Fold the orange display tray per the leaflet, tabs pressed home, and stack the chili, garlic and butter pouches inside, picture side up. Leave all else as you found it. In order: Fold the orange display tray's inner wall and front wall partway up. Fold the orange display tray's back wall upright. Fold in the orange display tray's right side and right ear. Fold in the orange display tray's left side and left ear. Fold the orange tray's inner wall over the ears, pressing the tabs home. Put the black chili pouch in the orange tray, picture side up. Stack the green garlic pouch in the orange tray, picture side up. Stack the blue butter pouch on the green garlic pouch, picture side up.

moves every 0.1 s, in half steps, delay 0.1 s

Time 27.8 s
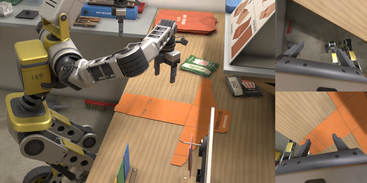C532 R528709596500600500565500424073e490656530 L488709714500600500495500400110e429668746

B504500420
B504499423
B503499426
B503500431
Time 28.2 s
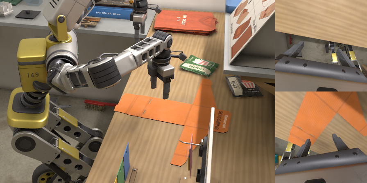C532 R520709568500600501545500411073e468656514 L509709693500600500471500404110e459668738

B503500436
B503500442
B503500449
B502500458
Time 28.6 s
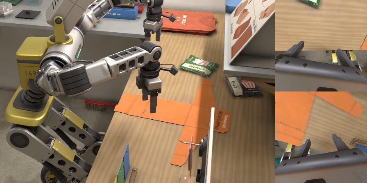C532 R510709549500600501528501404073e449656506 L522709673500600500454500411110e481668728

L500500502 B502500466
B501500475
R502500502 B501500484
L500500502 B500500493
